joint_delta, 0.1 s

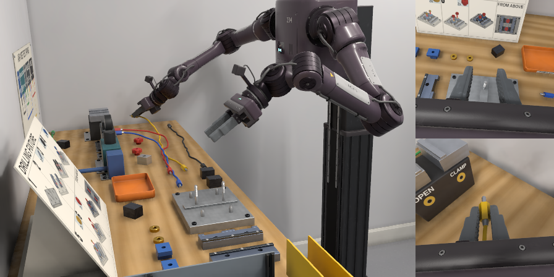R joints 52 68 -77 90 -21 -57 -58, 597 -505 930, 59 -58 -56, -70 -72 0, 15. L joints -11 38 34 119 -63 -36 -112, 520 419 1059, 82 0 -58, 0 -100 0, 34. Torso joints 789. Base. Camera 826 1514 1358, -25 -93 -26, -96 27 -4

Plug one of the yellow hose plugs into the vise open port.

R516532464518576587411485 B500500500
